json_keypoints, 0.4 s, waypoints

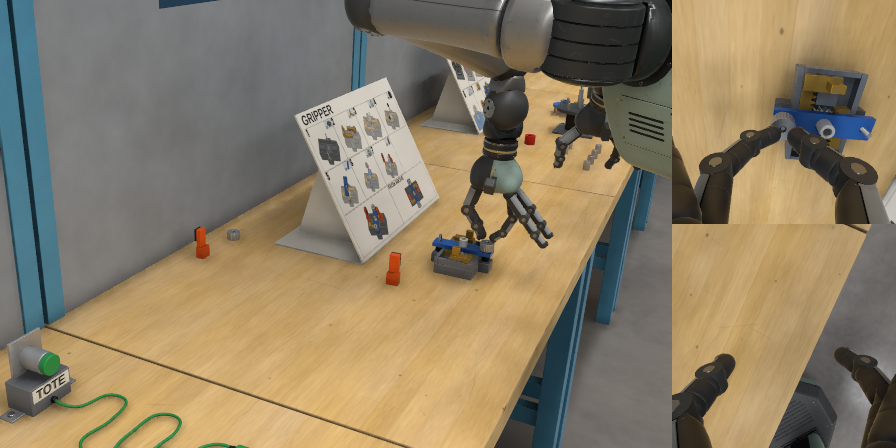R 502 -248 144, 35 -18 -92, -44 -90 0, 89, tips 0 -54 146, 23 103 129, 0 53 147, -23 102 129. L 401 76 77, 1 2 -100, 78 62 2, 5, tips 0 12 145, 23 -101 130, 0 -10 147, -23 -103 129. Base. Camera -632 969 619, 81 -45 -37, -47 -88 4
{"right": {"points": [460.2, -226.9, 254.8, 526.0, -199.1, 144.1, 477.7, -296.8, 144.5], "thumb": [0.0, -53.9, 145.5], "index": [23.0, 102.8, 129.0], "middle": [0.0, 52.8, 146.8], "ring": [-23.0, 102.5, 129.1]}, "left": {"points": [399.3, 74.1, 196.7, 410.5, 83.7, 76.9, 390.8, 68.2, 76.5], "thumb": [0.0, 12.3, 144.9], "index": [23.0, -101.3, 130.4], "middle": [0.0, -10.5, 146.7], "ring": [-23.0, -102.7, 129.1]}, "base": [0.0, 0.0, 0.000]}

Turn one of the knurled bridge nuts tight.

{"right": {"points": [460.0, -227.0, 254.6, 525.8, -199.1, 143.8, 477.4, -297.1, 144.3], "thumb": [0.0, -53.6, 145.4], "index": [23.0, 102.2, 128.9], "middle": [0.0, 53.1, 146.8], "ring": [-23.0, 102.7, 129.2]}, "left": {"points": [400.6, 72.6, 196.7, 401.4, 87.6, 77.0, 402.2, 62.6, 76.4], "thumb": [0.0, 12.3, 144.4], "index": [23.0, -103.6, 128.0], "middle": [0.0, -11.2, 146.8], "ring": [-23.0, -102.9, 129.4]}, "base": [0.1, 0.1, 0.000]}
